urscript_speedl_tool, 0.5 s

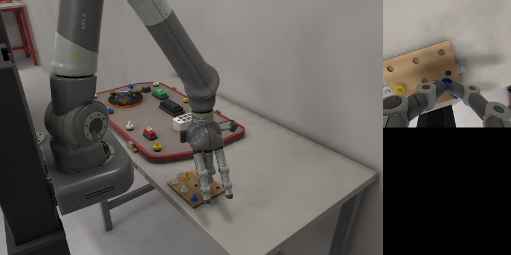R 28 584 765, 3 99 -9, 28 -10 -95, 5, tips 0 -15 176, 30 108 170, 0 13 178, -30 107 170. Base. Camera 1516, -1 48 87, 100 2 0

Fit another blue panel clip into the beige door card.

speedl(in_tool([-0.056, -0.180, -0.096, 0.00, 0.01, -0.10]), a=5)
rq_move(255)
set_thumb([0.000, 0.000, 0.000])
set_index([0.000, -0.016, 0.009])
set_middle([0.000, 0.000, 0.000])
set_ring([0.000, -0.015, 0.007])
set_base([0.000, 0.000, 0.000])
